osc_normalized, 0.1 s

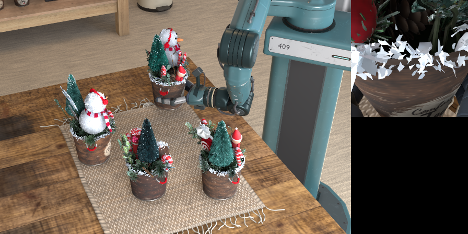R 226 -356 65, -3 -99 -12, -100 3 0, 84, tips 0 -49 122, 10 50 123, -10 49 123. Camera 1567 178 1021, -76 -29 -59, -36 93 2

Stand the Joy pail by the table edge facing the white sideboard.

[-0.135, 0.052, -0.001, 0.000, -0.003, -0.094, -0.31, 0.000, 0.000, 0.000, 0.000, 0.000, 0.000, 0.000, 0.000, 0.000]
